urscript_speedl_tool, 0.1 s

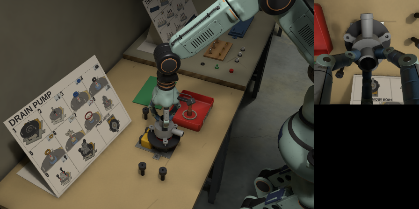R 31 841 896, 0 100 0, -84 0 -55, 29, tips 0 -20 146, 21 12 146, -20 12 146. Base. Camera 976, 0 65 76, 100 -1 0

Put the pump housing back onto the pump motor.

speedl(in_tool([-0.001, 0.002, 0.025, 0.00, 0.00, 0.00]), a=5)
rq_move(231)
set_thumb([0.000, 0.000, 0.000])
set_index([0.000, 0.000, 0.000])
set_middle([0.000, 0.000, 0.000])
set_base([0.000, 0.000, 0.00])
